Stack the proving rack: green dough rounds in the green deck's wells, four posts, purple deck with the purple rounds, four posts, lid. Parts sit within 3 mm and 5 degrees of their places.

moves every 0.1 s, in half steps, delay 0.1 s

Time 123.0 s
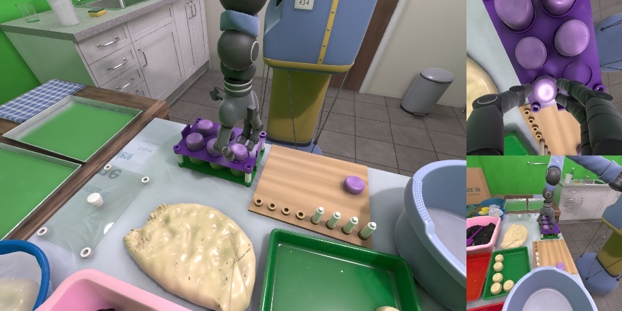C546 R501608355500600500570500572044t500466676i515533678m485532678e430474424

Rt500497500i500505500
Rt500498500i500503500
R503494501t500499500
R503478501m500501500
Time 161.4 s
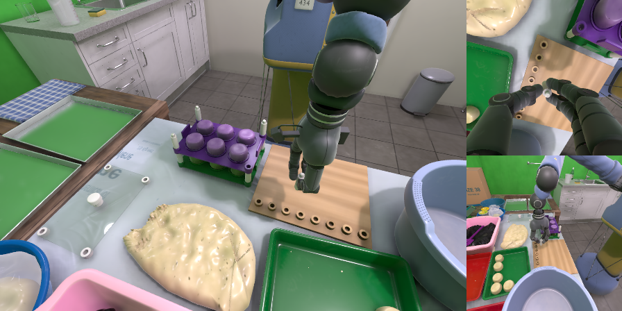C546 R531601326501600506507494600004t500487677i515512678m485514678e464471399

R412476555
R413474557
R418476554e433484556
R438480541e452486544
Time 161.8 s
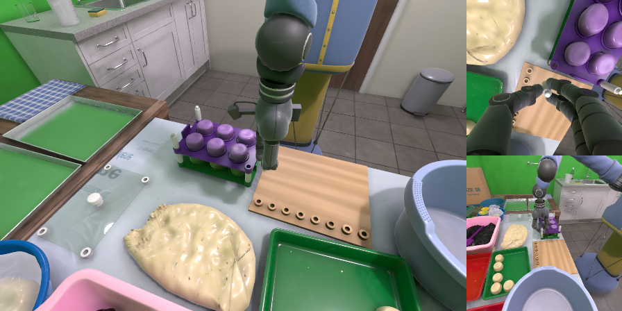C546 R513596338501600506507494600004t500487677i515512678m485514678e448468412

R460486527e472494527
R482494513e487500513
R496496505
hold
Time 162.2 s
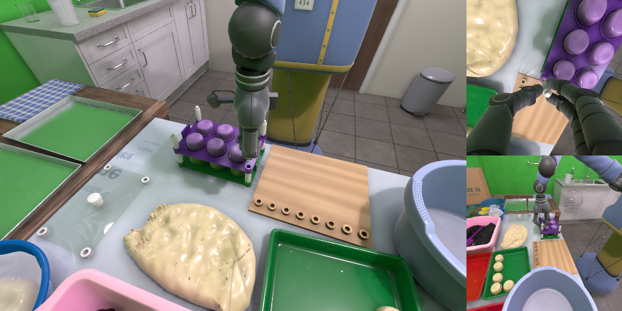C546 R507595341501600507507493599004t500487677i515512678m485514678e444466416

hold
R503512501
R502526499
R502528499
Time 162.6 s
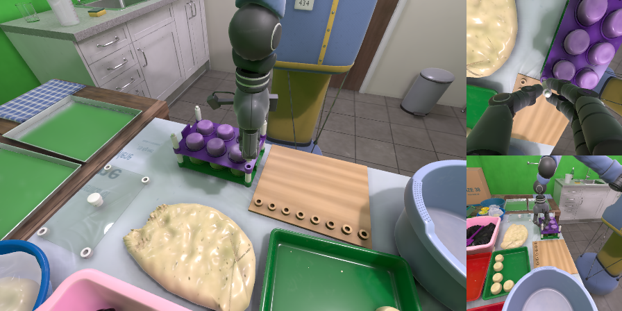C546 R507598341500600507507493599004t500487677i515512678m485514678e444468415

R502518499
R502512503
R502510503
hold
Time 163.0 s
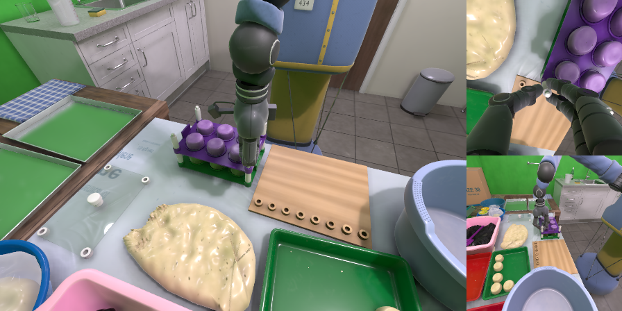C546 R507601341500600507507493599004t500487677i515512678m485514678e443470414

hold
hold
hold
R503496501t500502499i500498499m500498499
Rt500499500i500499500m500499500
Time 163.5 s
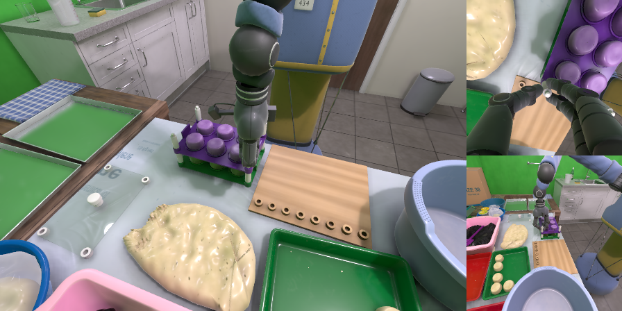C546 R507602341500600507507493599004t500487677i515512678m485514678e443470414

R503496501t500498500i500502500m500502500
Rt500498500i500503500m500503500
Rt500497500i500505500m500505500
Rt500495500i500506500m500506500
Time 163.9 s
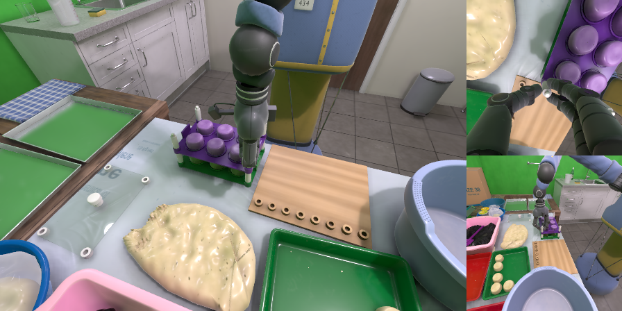C546 R507602341500600507507493599010t500484677i515515678m485517678e443470414

Ri500504500m500503500
Rm500501500
R501494502m500499500
R501476502
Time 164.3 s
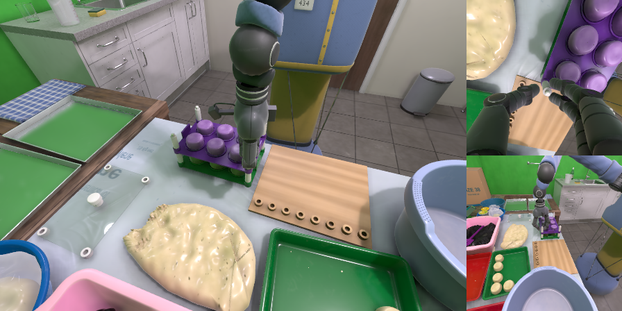C546 R507601341500600507507493599017t500480677i515519678m485520678e443470414

R499458503
R486450500
R466456495498498501500t500497500i500503500m500503500e489478521
R435476491498496501500t500491500i500509500m500508500e476488526
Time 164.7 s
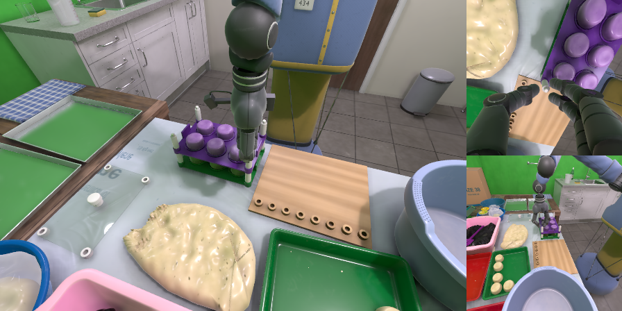C546 R503593340500600506507494600018t500479677i515519678m485519678e442466418

R407498487498494501500m500508500e466504528
R390518486500494500500e459518528
R389522484497494499500e458524526
R392524485496492500500e448548523
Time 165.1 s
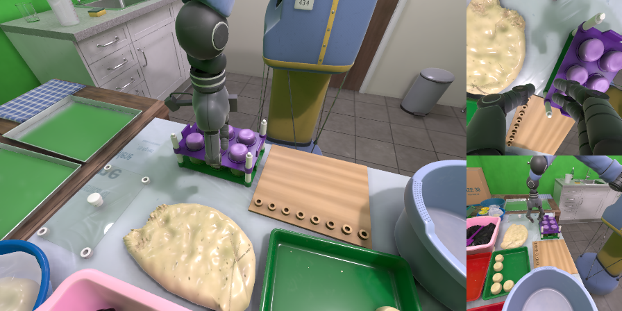C546 R485595338501600506503494600034t500471677i515527679m485527678e436466422

R390522486497492502500e449554520
R387524486497492502500e459540518
R389524484497492502500e473524517
R392524485497492502500e467540516
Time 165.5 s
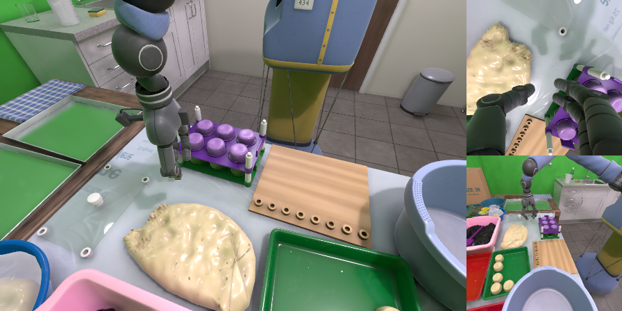C546 R458601334500600504497496600034t500471677i515528679m485527678e425475429

R390524486497492502500e462556514
R387524486497492502500e468546513
R389524484497492502500e481532507
R391520483497492502500e482540504
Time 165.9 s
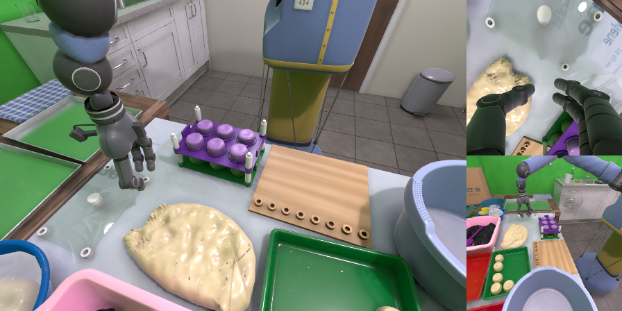C546 R434607330500600502491498600034t500471677i515528679m485527678e419483432

R392522485497492502500e479552501
R392524485498494501500
R395522487498494501500
R423516489497496502500
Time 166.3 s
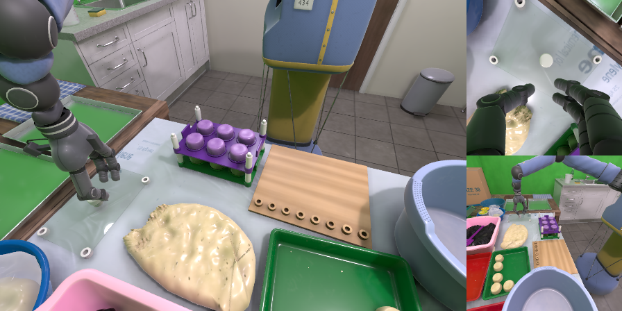C546 R411612327501600501485499599034t500471677i515528679m485527678e416491432

R449510494497498502500
R476502496
R494496499
hold
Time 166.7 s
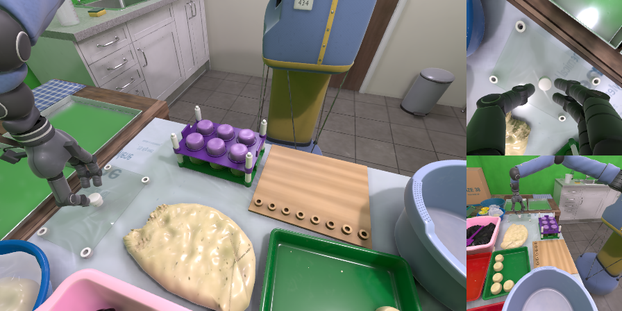C546 R404614326500600500484500599034t500471677i515528679m485527678e416493431

hold
hold
hold
R501514502e497528492
R501532502e494546490
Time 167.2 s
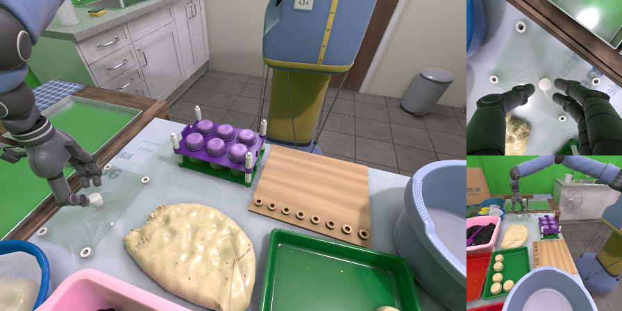C546 R404614326500600500485500599034t500471677i515528679m485527678e415494431

R501540502e495548489
R502534499
R503524501
R504514502t500506500i500495500m500495500
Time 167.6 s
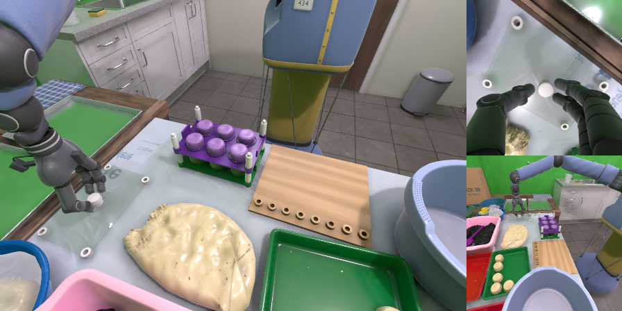C546 R404622326500600500485500599034t500471677i515528679m485527678e414500430

R502506503i500494500m500494500
Rt500506500i500494500
R503498501t500506500i500494500m500494500
Rt500501499i500498499m500499499
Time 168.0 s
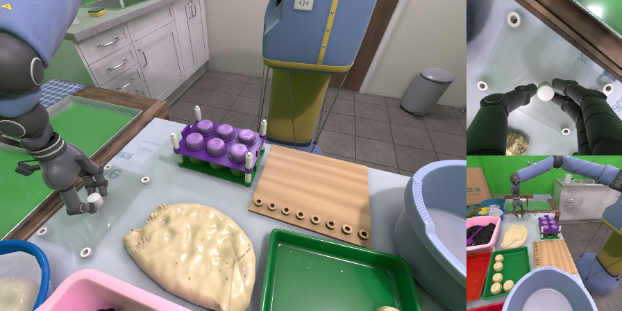C546 R404624326500600500485500599025t500476677i515523679m485523679e414501431

Rt500511496i500491497m500491497
Rt500521491i500483494m500484494
R501494502t500529486i500478491m500478491
R502476503t500528487
R504452502500502500500i500478491m500478491
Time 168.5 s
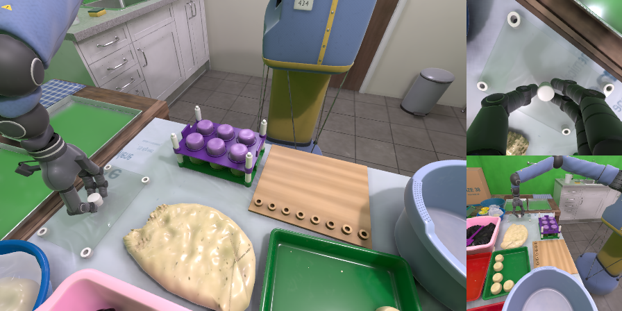C546 R404624326500600500485500599020t500479676i515521678m485521678e414501431

R507422503500512500500
R508402505500522500500
R514394508500530500500
R522396512500534500500
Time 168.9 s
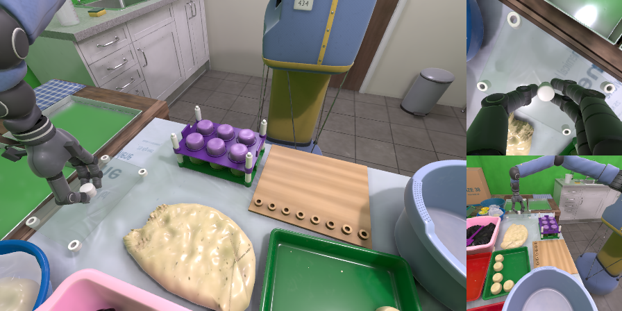C546 R405608326500600499495501600020t500479676i515521678m485521678e414493434

R535406518502536499500e504458514
R549418526502538499500e510444515
R565438532502538499500e504454518
R577460539501540502500e496474524
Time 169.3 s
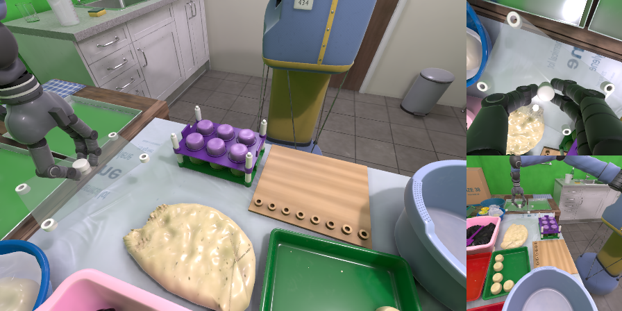C546 R411592330500600499518501598020t500479676i515521678m485521678e413485439

R581480544502542499500e497476521
R584492544502542499500e496482519
R586494543502542499500e492494517
R586496543502542499500e491502515
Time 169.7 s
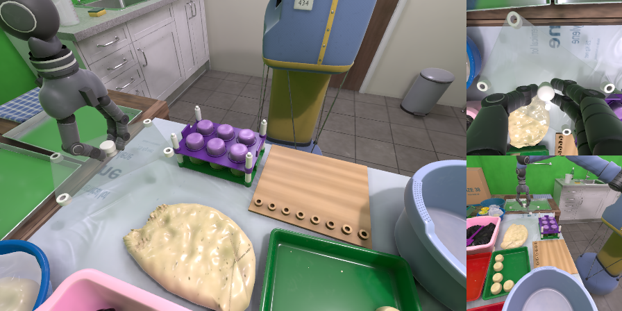C546 R427587338499600500546501589020t500479676i515521678m485521678e412478445

R583494542501542497500e500484512
R584496544501544497500e504482510
R587494545502544499500e500492507
R587496545502542499500e495506503
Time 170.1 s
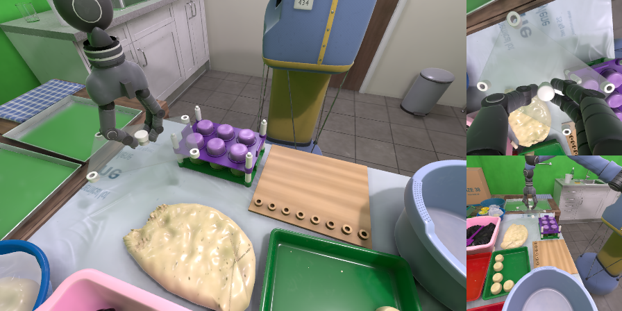C546 R446587348499600499574501568020t500479676i515521678m485521678e412475449

R588494546501542497500e497506499
R590496545501542497500e506488499
R591496547501540497500e517472497
R593494548502538499500e516478492
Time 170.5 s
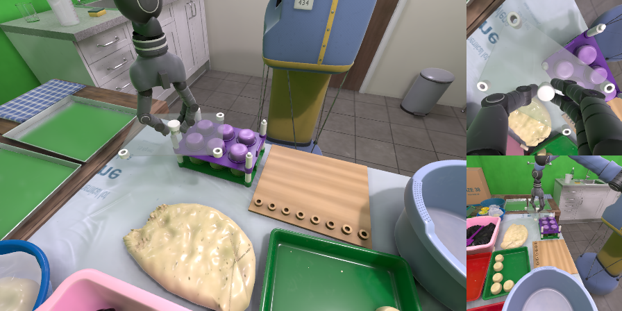C546 R464587357499600500591501542020t500479676i515521678m485521678e413471449

R593494548502534499500e510494489
R590496545502530499500e508500486
R570496537501524497500e508502486
R551496525501516497500
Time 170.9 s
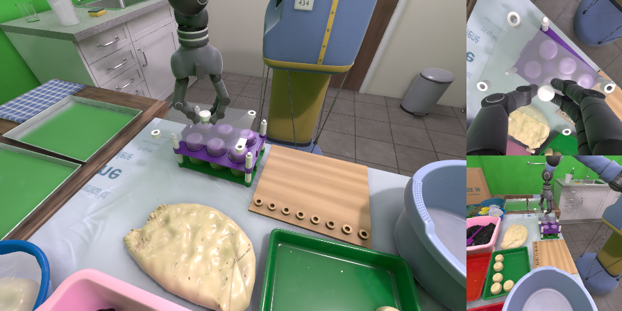C546 R482586367499600500598501520020t500479676i515521678m485521678e416469446

R527496514
hold
R503496501500500500500
hold
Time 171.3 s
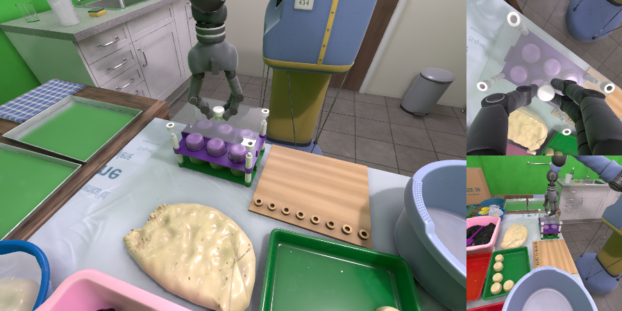C546 R487586369500600500599500515020t500479676i515521678m485521678e416469446

hold
R502502503
R502510503
R501516502501500502500
